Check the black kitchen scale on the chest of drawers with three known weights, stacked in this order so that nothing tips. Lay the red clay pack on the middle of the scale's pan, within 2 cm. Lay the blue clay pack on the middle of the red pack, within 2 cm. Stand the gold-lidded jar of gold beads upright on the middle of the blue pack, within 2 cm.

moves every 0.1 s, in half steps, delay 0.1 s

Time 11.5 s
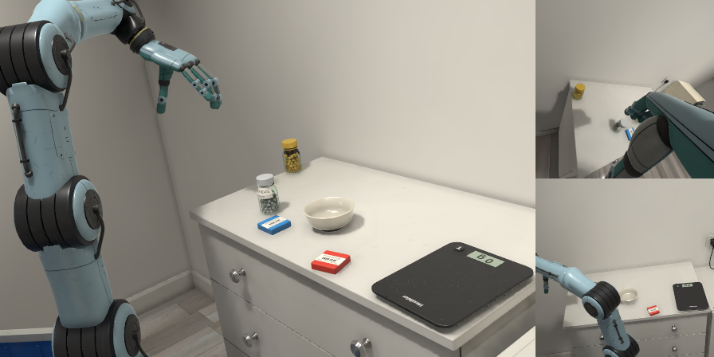C520 R442571591500600500599500486114t518487647i525624648m505625649r485625645l467623622e404522483

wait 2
Ri501500500r500488501l500497501
Ri502500500m502500500r500451492l502474508
Ri503500500r502430465l507437495
Rm502500500r503440437l509428462
Rr503472444l505454445
Rm501500500r501494469l502486455
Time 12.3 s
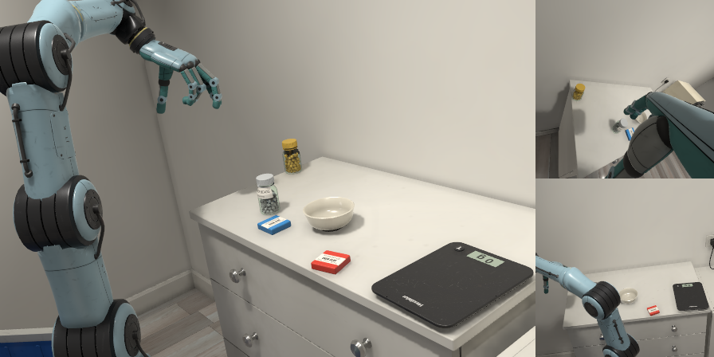C520 R442571591500600500599500486114t518487647i528624648m507625649r487553610l473560617e404522483

Rl500502483
Ri500499500r500500498l501501493
R508506489500496500500t500503501i500494501m500496500r500500499l501500497
R521514471500490500500t500507501i500491501m500493500
R539524444500482500500t500510501i500489500m500490500
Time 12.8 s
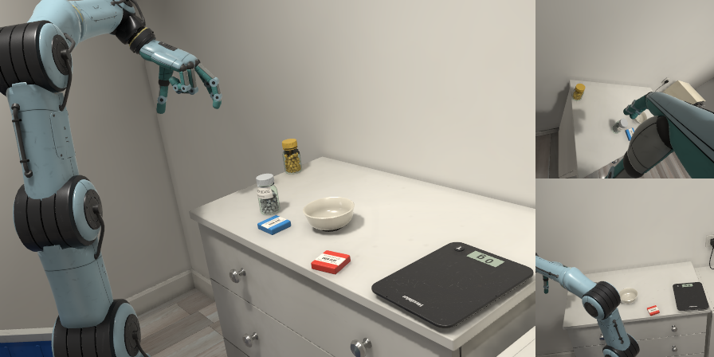C520 R443572590500600500599500486114t518488647i528622649m508624649r488548579l475547572e404522482

R556534421500476500500t500511500i500489500m500489500
R568542404500470500500t500511500i500490500m500489500
R574548394500468500500t500511500i500490500m500489500
R575550389502466499500t500505500i500496500m500495500
R577550388502466499500t500504500i500496500m500495500
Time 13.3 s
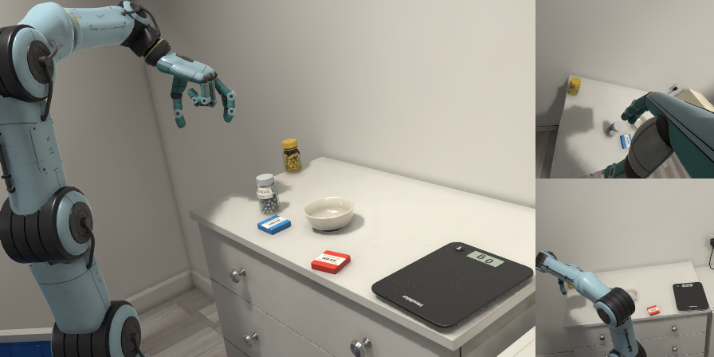C520 R454579575499600500600501503084t518504648i528604649m507607649r488547579l475546571e402522464

R579550387501468497500t500504500m500496500
R579550387501468497500
R579550387499468498500t500504500i500498500r500500499
R579550387499466498500t500511500i500494500m500495500r500501497l500500497
R578550390501466497500t500501500i500500499m500499500r500501500l500500499
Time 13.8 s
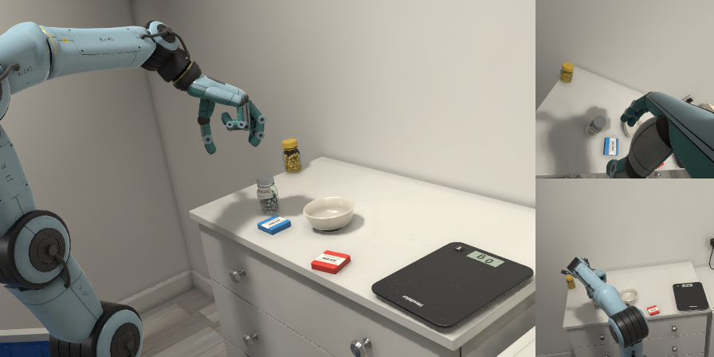C520 R470589553499600500596501527073t518510648i528600649m507601649r488547579l475546571e390525445

R578548390501468497500i500502500r500500501l500500501
R577548393501470497500m500502500
R577548393501470497500
R577546393500470496500t500499500
R577548393500468496500
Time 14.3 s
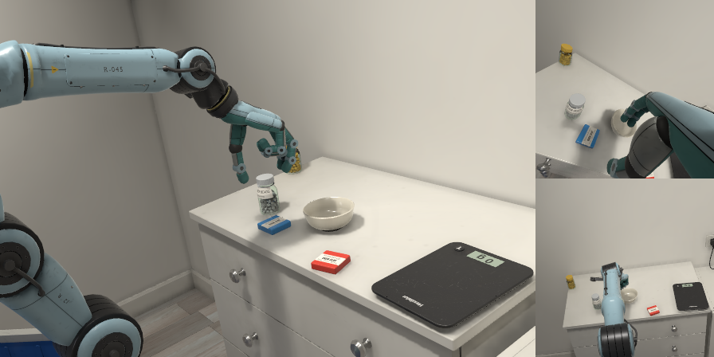C520 R485599531498600500588501548071t518512648i528601649m507600649r488548579l474546571e375527448

R579548392498468496500
R579552392499468498500
R576556395499466498500
R569560403499466498500
R559564418499468498500
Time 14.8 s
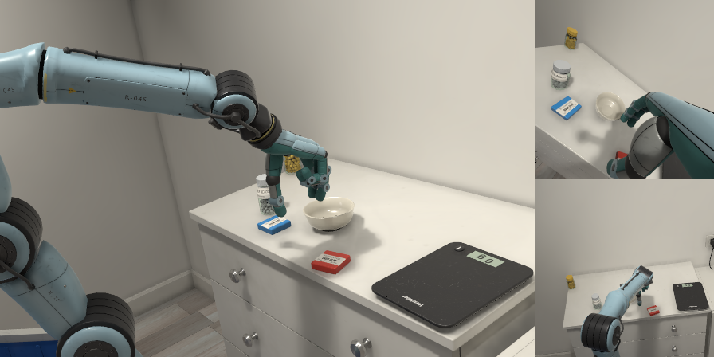C520 R501610509499600500575501567071t518511648i528601649m507600649r488548579l474546571e378525464

R543564440499474498500
R528556463499482498500
R513536482499490498500
R507518492
hold
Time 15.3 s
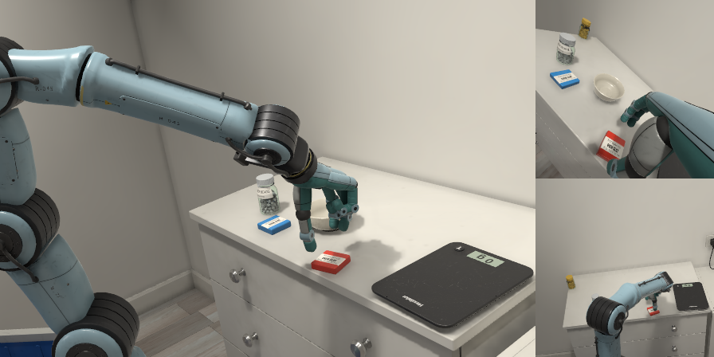C520 R509622497499600500562500578071t518511648i528601649m507600649r488548579l474546571e393524469

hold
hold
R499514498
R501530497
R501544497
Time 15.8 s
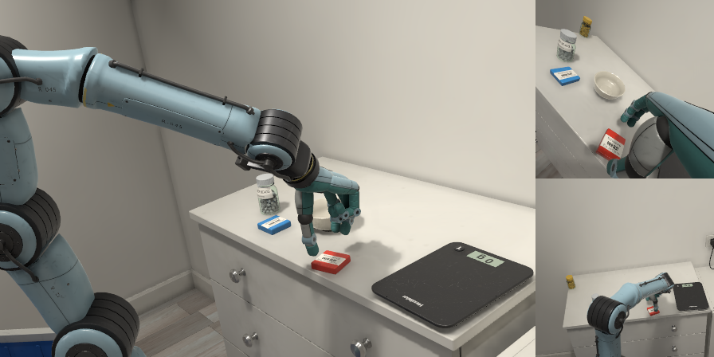C520 R510623497500600500562500579071t518511648i528601649m507600649r488548579l474546571e394524469

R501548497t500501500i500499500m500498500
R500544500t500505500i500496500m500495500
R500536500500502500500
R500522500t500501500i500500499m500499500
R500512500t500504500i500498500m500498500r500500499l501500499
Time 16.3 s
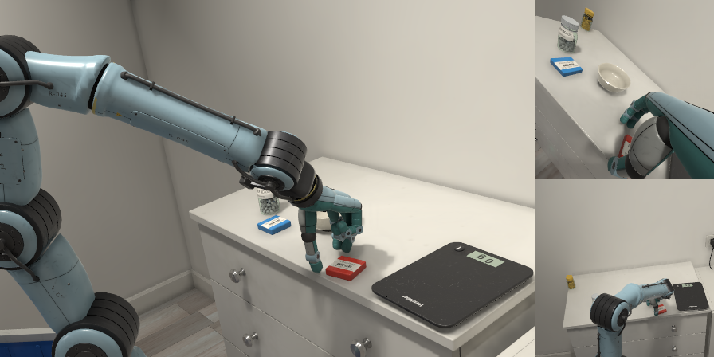C520 R510632497500600500562500578064t518515648i528597649m507596649r488548579l474546571e398525469

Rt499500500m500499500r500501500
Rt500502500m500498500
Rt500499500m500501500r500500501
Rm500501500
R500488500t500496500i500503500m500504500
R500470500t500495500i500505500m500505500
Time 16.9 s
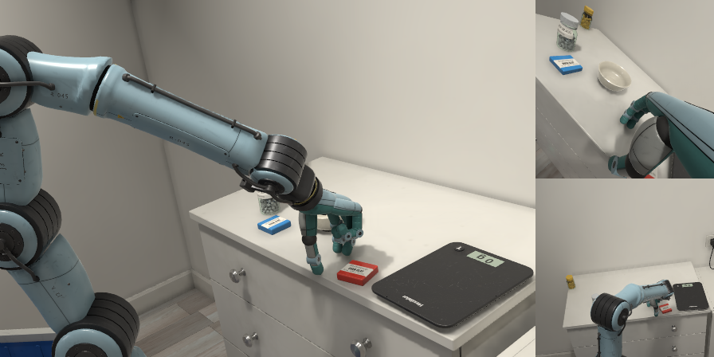C520 R510633497500600500562500578062t518516648i528596649m507596649r488548579l475546571e398525469

R508448489
R520432474
R537432454
R548446441
R548474441
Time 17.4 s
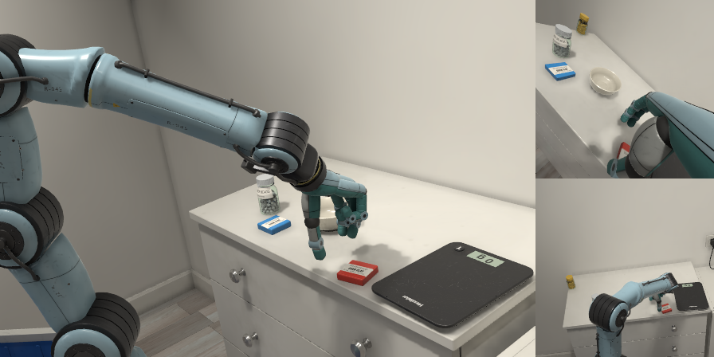C520 R514622492500600500562500578071t518511648i528601649m507601649r488548579l475546571e397524469

R539502453
R525516469
R514516484
hold
hold
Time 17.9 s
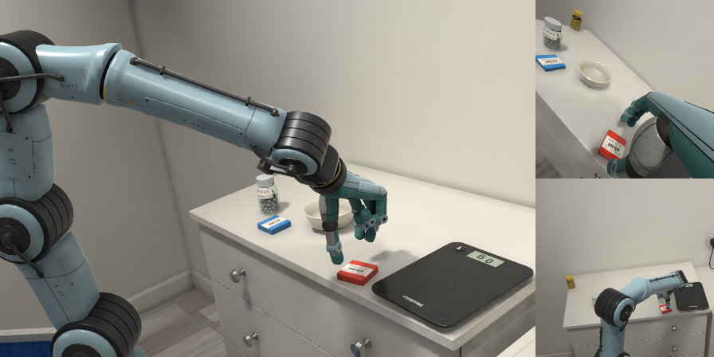C520 R520622484500600500562500578071t518511648i528601649m507601649r488548579l475546571e404524469

R500500500
hold
R500502500500502500500
R501516497
R504530495
R504544495
R503550496t500502500i500499500m500498500
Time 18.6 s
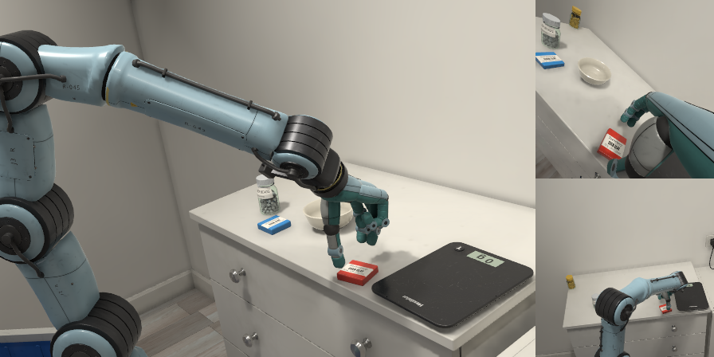C520 R520624484500600500563500578071t518511648i528601649m507601649r488548579l475546571e405524469

R500546500t500504500i500496500m500495500
R500536500t500504500
R500522500t500501500i501500500m500499500r500500499
Rt500505500i500498500m500498500r500500498l500500499
Rt500501500m500499500r500500499l500500501
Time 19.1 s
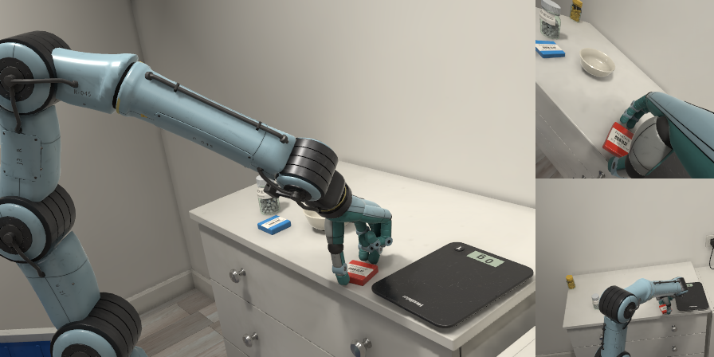C520 R521632484500600500563500578064t518515648i528597649m507596649r488548579l475546571e409525469

Rt500502500i500498500m500498500l500500501
Rt500499500i500499500m500501500r500500501l500500501
Rm500501500
R500502500t500503500i500496500m500496500
Rt500505500i500495500m500495500
R500504500i500495500m500495500
Rt500504500i500495500m500495500
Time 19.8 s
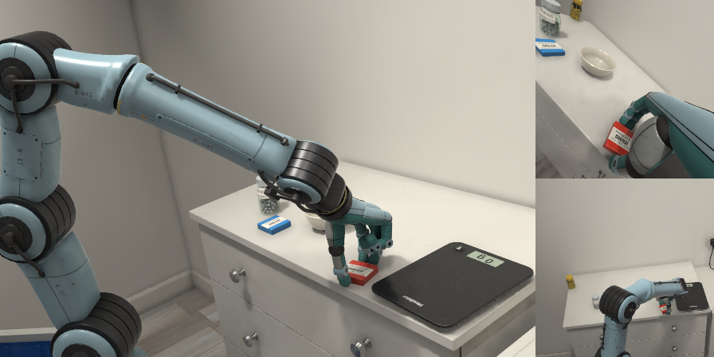C520 R521633484500600500563500578056t518519648i528593649m507593649r488548579l475546571e410525468

Rt500500499i500499500m500499500
Rt500505499i500498499m500498499r500500499l500500499
R500488500t500509499i500497499m500497499r500500497l501500497
R500466500t501512499i499495499m500496499r500500496
R512440492500502500500l501501497
R533418481500504500500i499494500m500494499r500500496l501501497
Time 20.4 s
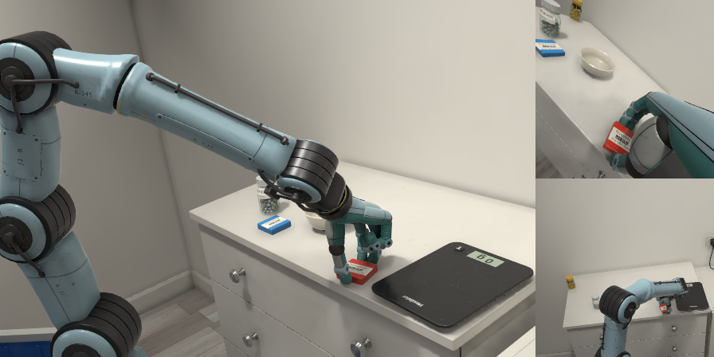C520 R521632484500600500563500578051t518521648i528590649m507590649r488548576l475546569e409525469

R558418463500508500500l501501497
R587432446500510500500r500500497l500501497
R606460434500512500500i500494499r500501497l500500497
R616484429500514500500
R613508431500514500500r500501497l500501497
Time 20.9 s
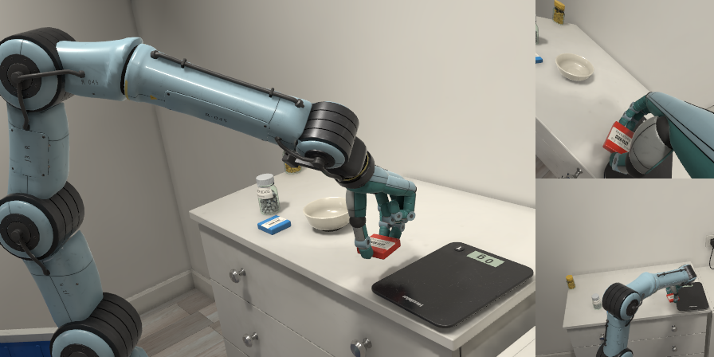C520 R533618476500600500567500574051t518521648i528590649m507590649r489548571l475548564e415524467

R602526436499514498500
R580540450499512498500t500511498r499501498
R551548469499510498500
R528544484r499502498l500501499
hold
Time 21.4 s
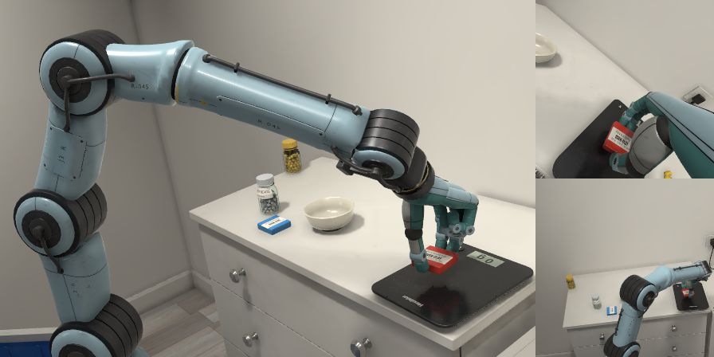C520 R552622464500600501573500568050t518521648i528590649m507590649r488549568l474549561e433528462

hold
R500504500
R500502500
hold
hold
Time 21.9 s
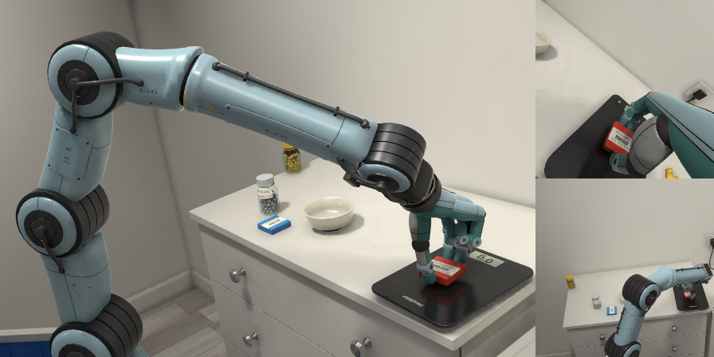C520 R554626463500600500574500567050t518521648i528590649m507590649r488551567l474550561e435529462

R498506496
R499512494
R499516494
R500516496t501508499i499496499m500496499
R499512498t500503500i500499500m500499500
R500508500t500499500i500501500m500501500
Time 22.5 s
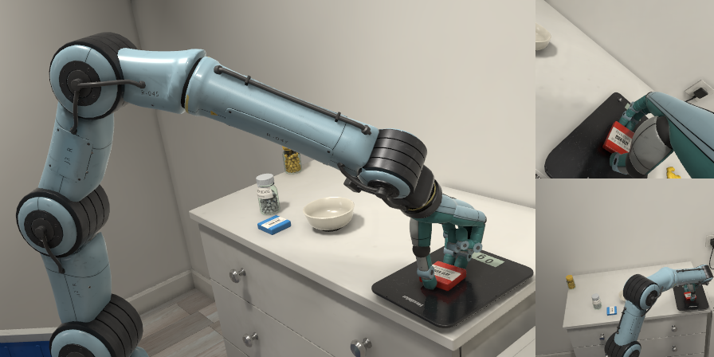C520 R554628462500600500574500567051t518521648i528590649m508590649r488551567l474550561e436529461

hold
Rt500499500i500501500m500501500
R500498500t500499500i500501500m500501500
R500492500t500497500i500503500m500503500
R500472500t500494500i500506500m500507500r500499502l500498502
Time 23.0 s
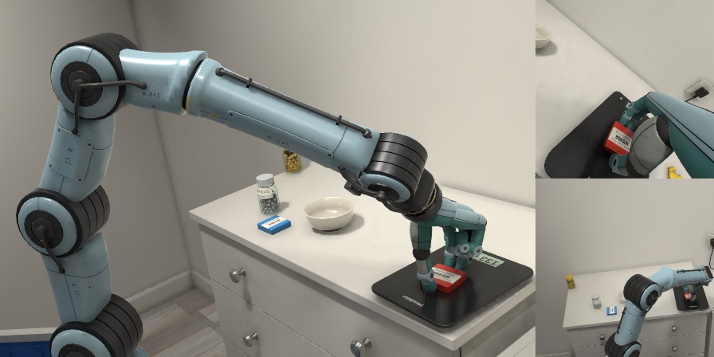C520 R554629462500600500574500567054t518519648i528591649m508591649r488551567l474550561e436529461

R496450505t500492500i500509500m500509500r500499504l500499504
R481430521500502500500r501497506l501498507
R462422544r500499507
R440434571l500500504
R424456589498502501500r500500505l500500502
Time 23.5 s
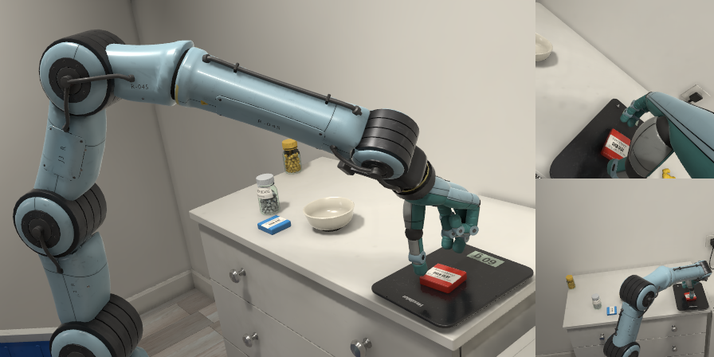C520 R551619465500600500575499567072t517511648i528600649m508601649r488548573l474547567e431527463

R415476600r500500503l500500502
R410488605500504500500
R409496608r500500501
R409498608r500500501l501499501
R409500608501502502500
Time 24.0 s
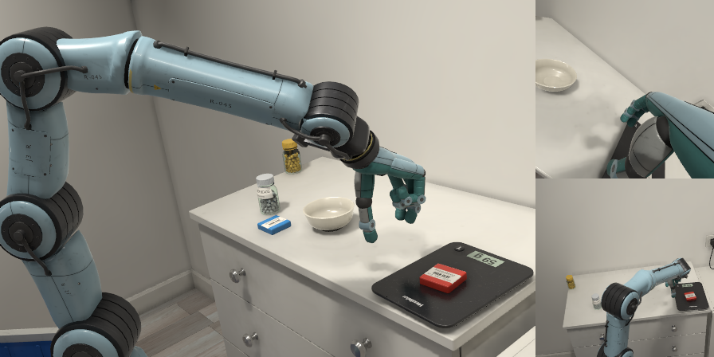C520 R535614485500600499576500565072t518510648i528601649m508601649r488548578l474547570e411524469

R409500608501504502500
R409500608
R409498608
R409498608502502499500
R409498608
